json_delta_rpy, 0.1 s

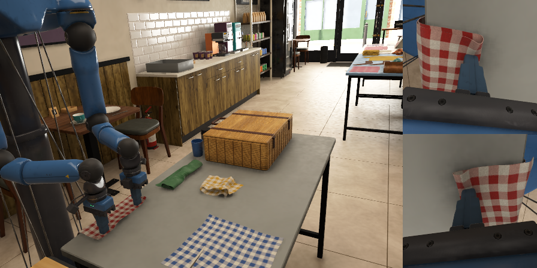R 375 -92 813, 0 0 -100, -100 -5 0, 0. L 367 89 814, 1 -1 -100, 100 5 1, 0. Base. Camera 1139 -663 1451, -49 80 -34, 87 49 -7

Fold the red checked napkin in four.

{"right": {"position": {"x": 8.5, "y": 0.9, "z": 0.4}, "rotation": {"roll": -0.2, "pitch": -0.1, "yaw": 0.9}}, "left": {"position": {"x": 6.2, "y": 0.5, "z": 0.0}, "rotation": {"roll": 0.0, "pitch": 0.0, "yaw": 0.9}}}
